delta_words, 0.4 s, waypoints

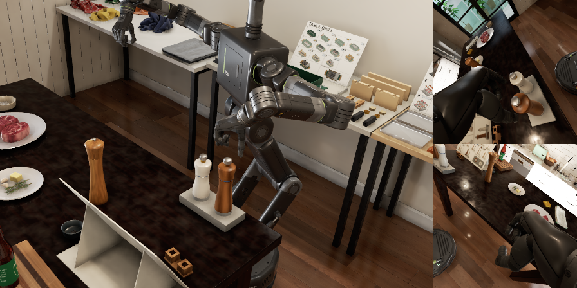R -333 754 2019, 23 97 -11, -41 0 -91, 15, tips 17 26 107, 18 68 107, 6 44 74, -10 40 66, -21 39 60. L 90 774 1255, -1 100 0, 81 0 -59, 51, tips 15 -4 126, 20 -92 128, 5 -49 103, -10 -40 66, -21 -39 59. Base. Camera 1056, 3 52 85, 100 -7 0

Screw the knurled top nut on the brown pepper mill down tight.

R right 0 open 1t500500500i500500500m500500500r500500500l500500500 L right 0 open 19t500516497i495487497m501506472r500500500l500501499 B500500500
